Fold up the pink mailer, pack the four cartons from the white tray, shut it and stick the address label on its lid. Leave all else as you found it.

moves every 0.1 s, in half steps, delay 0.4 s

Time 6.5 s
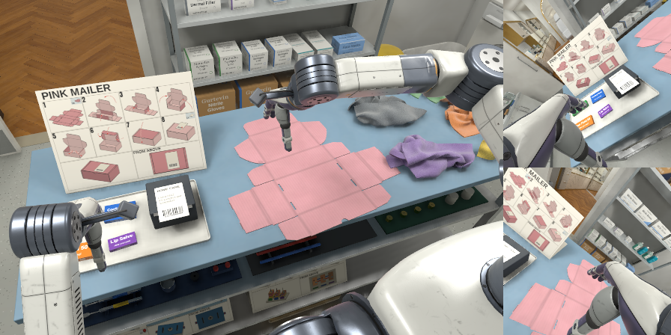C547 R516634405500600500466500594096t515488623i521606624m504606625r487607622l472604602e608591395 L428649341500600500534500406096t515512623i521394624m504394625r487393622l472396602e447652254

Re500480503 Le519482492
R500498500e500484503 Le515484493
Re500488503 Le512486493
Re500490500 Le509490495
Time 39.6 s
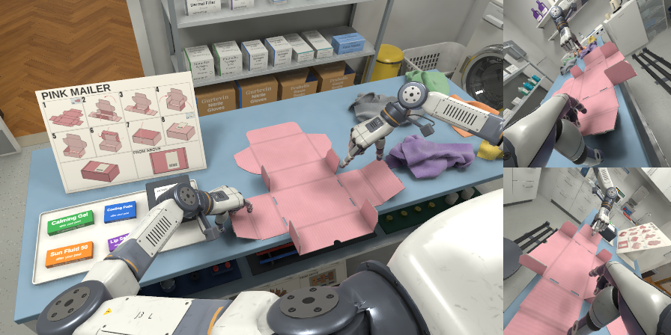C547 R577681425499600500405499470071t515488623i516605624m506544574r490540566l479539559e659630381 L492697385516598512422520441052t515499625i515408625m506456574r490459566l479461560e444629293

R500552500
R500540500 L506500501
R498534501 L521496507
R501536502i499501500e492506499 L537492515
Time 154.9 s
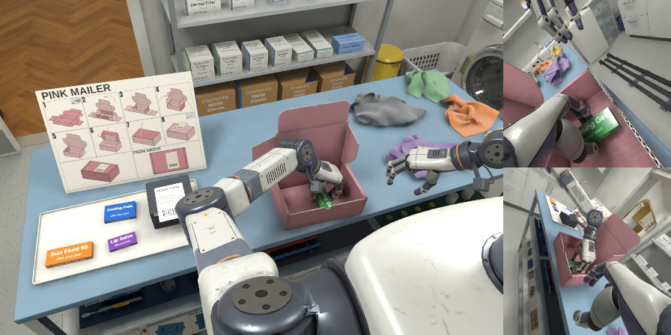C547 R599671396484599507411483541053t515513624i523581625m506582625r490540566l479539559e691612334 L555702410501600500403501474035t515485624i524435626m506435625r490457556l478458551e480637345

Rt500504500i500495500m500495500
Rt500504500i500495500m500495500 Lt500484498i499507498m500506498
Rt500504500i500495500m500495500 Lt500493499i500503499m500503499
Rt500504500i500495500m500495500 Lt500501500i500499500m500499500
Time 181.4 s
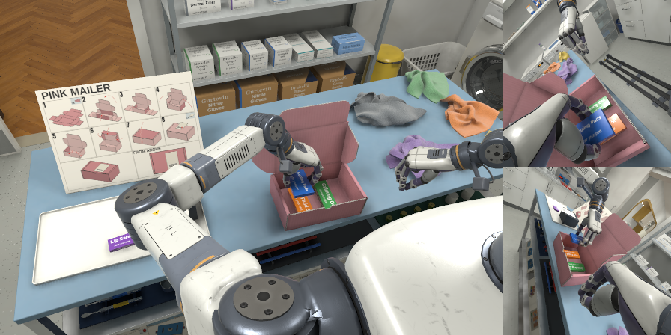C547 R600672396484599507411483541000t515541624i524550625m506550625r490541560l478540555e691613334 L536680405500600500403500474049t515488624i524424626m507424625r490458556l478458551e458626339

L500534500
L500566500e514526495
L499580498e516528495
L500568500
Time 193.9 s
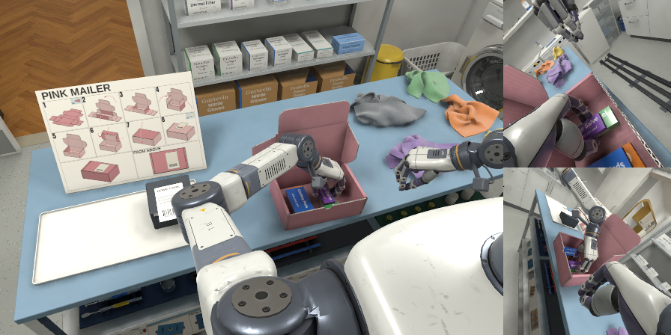C547 R599671396484599507411483541000t515541624i524550625m506550625r490541560l478540555e691613334 L555699410501600500404500474038t516480624i523427625m506427624r490457556l478458551e479634347

L500494500i500502500m500504500r500500502l501501504
L500476500r500500502l501501503
L497456500r500500502l500500502
L494434499m500501500
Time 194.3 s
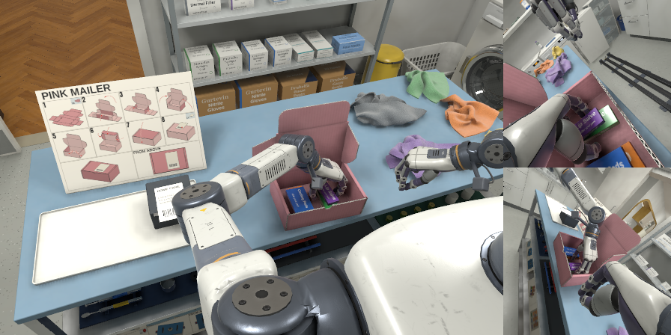C547 R599672396484599507411483541000t515541624i524550625m506550625r490541560l478540555e691613334 L555699410500600499404500474057t515487624i524418625m506414625r490459562l478460555e479635346

L489426496r500501501
L468430492
R493500498 L445440485
R457502493498502494500 L424452481e429472474
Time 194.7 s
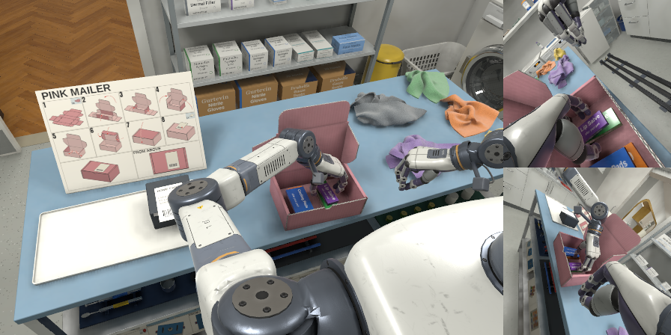C547 R599671396484599507411483541000t515541624i524550625m506550625r490541560l478540555e691613334 L555693410500600500404500474054t515488624i524419625m506419625r490459565l479461559e477633347

R416504487493504488500 L412460478499496498500e423476463
R394504484493504485500 L395468473498474491500e404482438
R392502485493506485500 L387474472494448482500
R396504490495506486500 L381478468493432478500
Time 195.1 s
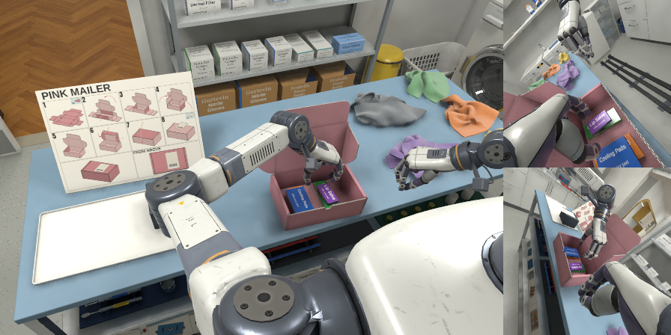C547 R599672396484599507411483542000t515541624i524550625m506550625r490541560l478540555e691613334 L547680408500600500404500473054t515488624i524419625m506419625r490460566l478461560e469627346

R399506497496506488500 L384476468493430478500
R409514520498506491500 L391478474494430476500
R422524543498506494500 L407484481496430475500
R442542555 L429494497499430476500
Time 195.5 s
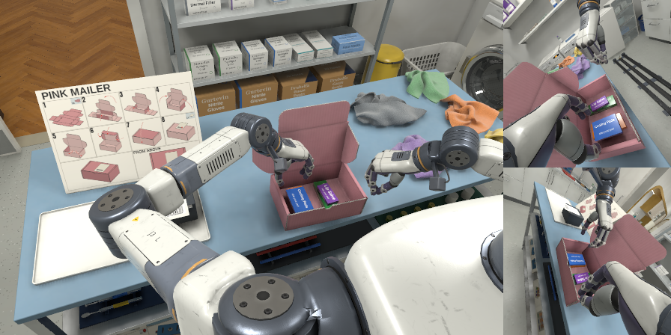C547 R578673392494600502411494545000t515541624i524550625m506550625r490541560l478540555e679629344 L526673402508600499413506451054t515488624i524419625m506419625r490460566l478461560e450623334

R458558553500502500500 L451500508504430476500
R478574537 L464502515507430477500
R495580519 L469502516507430477500
R502570506 L468504517506430475500
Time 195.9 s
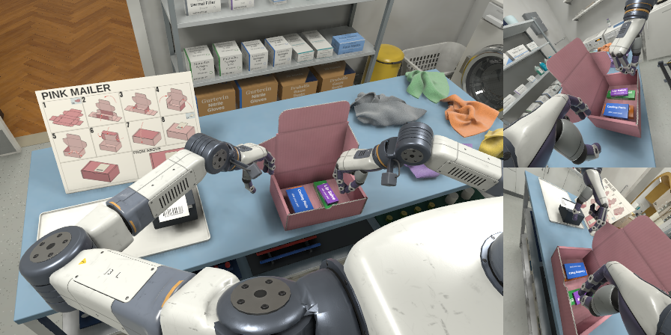C547 R561676398500600500413500549000t515541624i524550625m506550625r490541560l478540555e660640356 L505669398525597504449516415054t515488624i524419625m506419625r490460566l478461560e433622312

R502552503 L469504516506434478500
R500540500 L479504512503456485500
R500536500 L491502505502480493500
R502528499t501510497i498495498m500495498r500500501 L500502503
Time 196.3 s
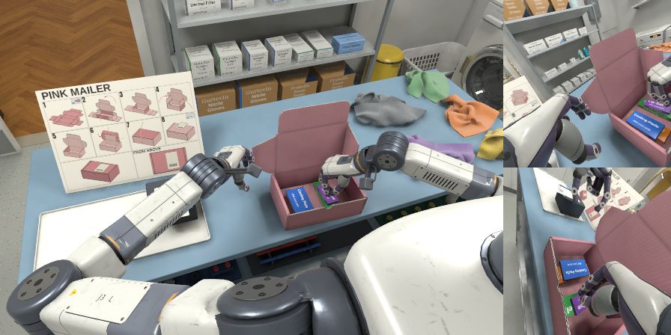C547 R556691404500600499413501549000t515541624i524550625m506550625r490541560l478540555e651646357 L498669401534591523498525403054t515488624i524419625m506419625r490460566l478461560e431627300

Rt503525488i496487494m499488493
Rt506538477i494480489m498482488r500501499l500500499
Rt507539476i493476488m498480487r500500497l500501498
Rt506536478r500501497
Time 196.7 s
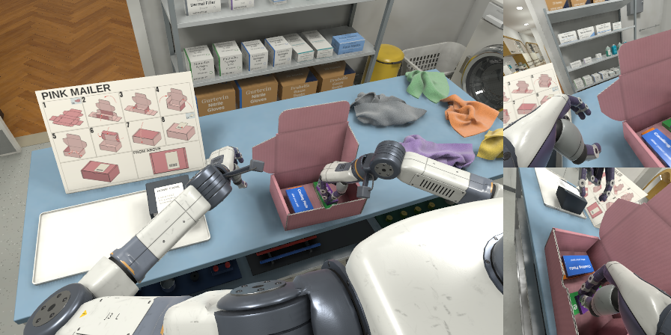C547 R556696405499600501413499549000t515541623i524550625m506550625r490541560l478540555e651648355 L494669403535587534525526407054t515488624i524419625m506419625r490460566l478461560e435636296

Ri494481489m498484489r500501497l500501498
Rl500501498
L498504507
Ri492479489m498481489r499501499
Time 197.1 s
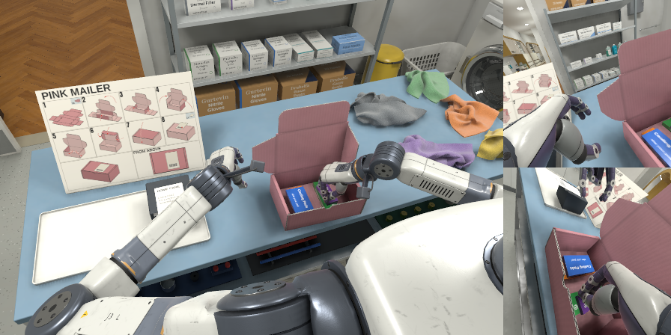C547 R556696405499600501413499549000t515547622i524548625m506547623r490542559l478541554e650648355 L494669403535587534525526407054t515488624i524419625m506419625r490460566l478461560e436637296

L498504507
Ri493481490m498484489
Rt504525487i495489494m499489493
Rr500499501l501499500
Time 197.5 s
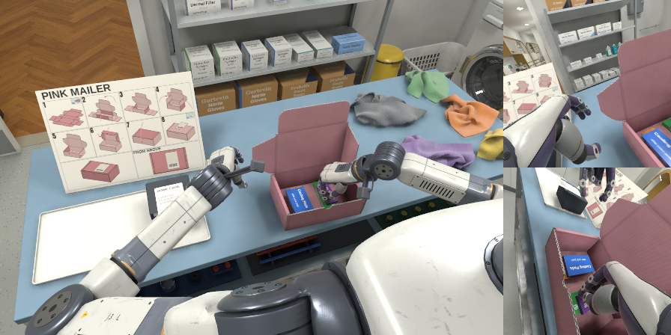C547 R556696404499600501413499549000t515547622i524548625m506547623r490543557l478542551e650648355 L494669403535587534525526407054t515488624i524419625m506419625r490460566l478461560e436637296

Rt505527485i494488493m499487492 L509504511t500512500i500488500m500488500
Rt504526485i494490494m499488492 L524506522t500513500i500487500m500487500
Rt506533478i493486492m498483489 L539508530t500510500
Ri492481490m498481488r500501499 L543510535m500496500e529522541
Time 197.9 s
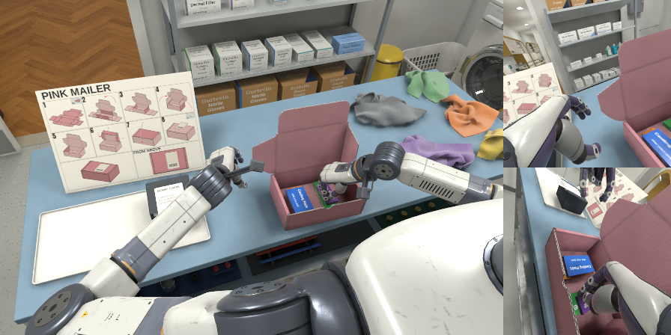C547 R556696405499600501413499549000t515547622i525546624m506547623r489543556l478542551e650648355 L494669403535587534525526407054t515488624i524419625m506419625r490460566l478461560e436637296

L538508513
Ri492480489l500501499 L530504477
L525500448
L529500439
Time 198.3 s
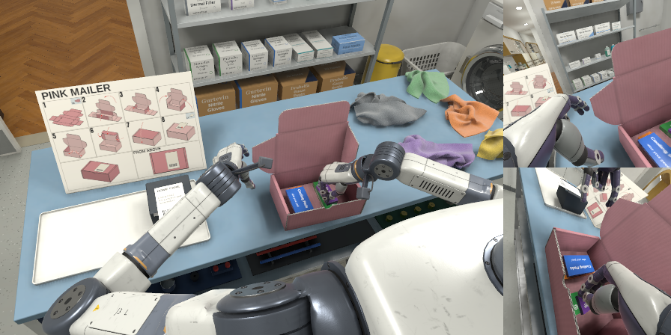C547 R556696404499600501413499549000t515549621i524548624m506547623r490542557l478541552e650648355 L500670407535587534525526407079t515500624i524406625m506407625r490460566l478461560e439640300

L540500451
Ri492482490 L555502463
L563502484i501501501e528526516
L568500503i502503501
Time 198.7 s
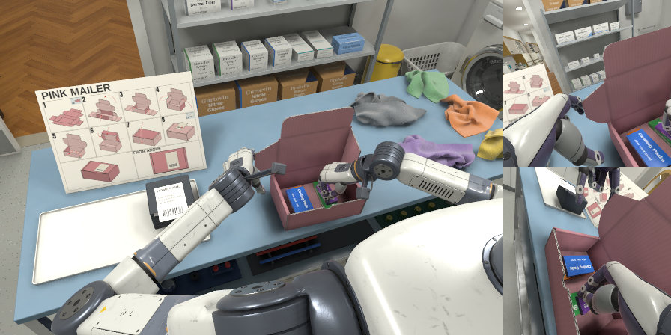C547 R556696405499600501413499549000t515548621i524546624m506547623r490543556l478542551e650648355 L506670401535587534526526407080t515501624i523405625m506406625r490460566l478461560e441643300

L567498524
L559500543
L545502558
L531504569i502501500
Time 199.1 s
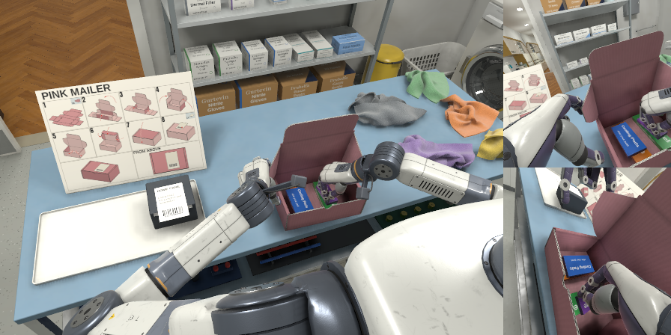C547 R556696405499600501413499549000t515548621i524546624m506547623r490543556l478542551e650648355 L516670394535587534526526407081t515501624i522404625m506406625r490460566l478461560e444647298

L515506575i502500500
L501510576e520488548
L495510559i501498500
L496508534i500497500
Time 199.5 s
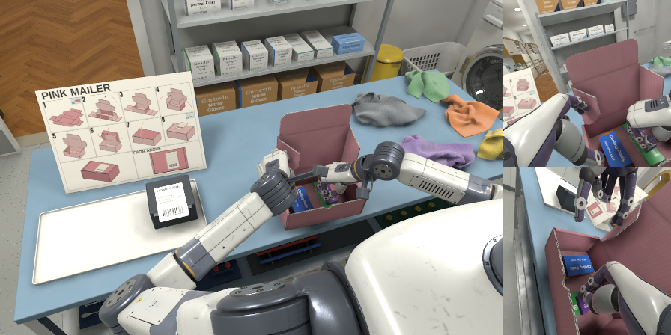C547 R556696405499600501413499549000t515548621i524546624m506547623r490543556l478542551e650648355 L527669402535587534526526407079t515501624i523408626m506406625r490460566l478461560e454652308

hold
Li499499499m501497500
Lm501496500
hold
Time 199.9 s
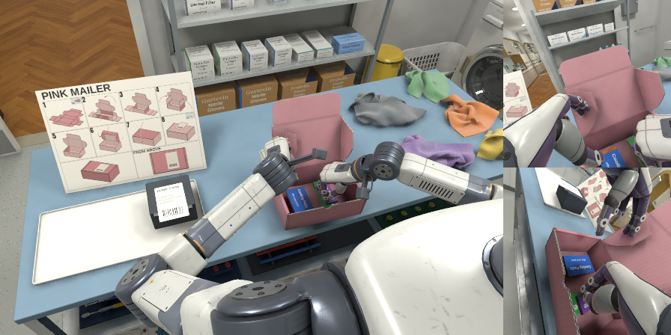C547 R556696405499600502413499549000t515549621i524546624m506547623r490543556l478542551e650648355 L527671414535587534525526407078t515501624i525407626m505408625r490460566l478461560e458651317

L500500480m501495500
L498496436
L481496404
L453498400i499499501m500499500e436486415
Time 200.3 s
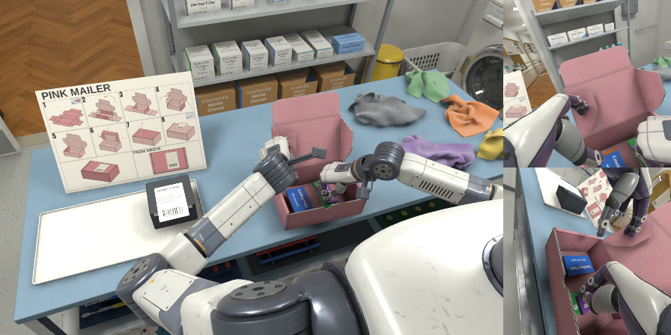C547 R556696405499600502413499549000t515549621i524546624m506547623r490543556l478542551e650648355 L527671415535587534525526407079t515501624i524406625m506408625r490460566l478461560e459651317

L440486423496496505500m500502500e437470435
L446460456495490514500
L461442482492488519500i500501500
L468440492492488519500
